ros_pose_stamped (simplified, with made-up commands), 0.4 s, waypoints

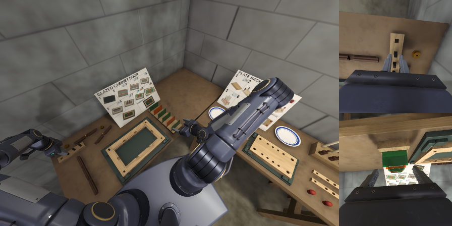R 351 -278 85, 78 25 -57, -30 95 0, 98. L 541 459 39, 0 0 -100, 95 30 0, 20. Base. Camera 37 -34 768, 52 -27 -81, -46 -89 0
right_pose: {position: {x: 0.3513, y: -0.2782, z: 0.0854}, orientation: {x: -0.135, y: 0.877, z: 0.070, w: 0.456}}
right_gripper: {position: 0.0977}
left_pose: {position: {x: 0.5408, y: 0.4586, z: 0.0388}, orientation: {x: 0.592, y: 0.806, z: 0.000, w: 0.003}}
left_gripper: {position: 0.0198}
base: {forward: 0.0000, left: 0.0000, turn_left: 0.000}

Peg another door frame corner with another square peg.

right_pose: {position: {x: 0.3515, y: -0.2780, z: 0.0854}, orientation: {x: -0.135, y: 0.877, z: 0.070, w: 0.456}}
left_pose: {position: {x: 0.5420, y: 0.4590, z: 0.0238}, orientation: {x: 0.592, y: 0.806, z: 0.001, w: 0.004}}
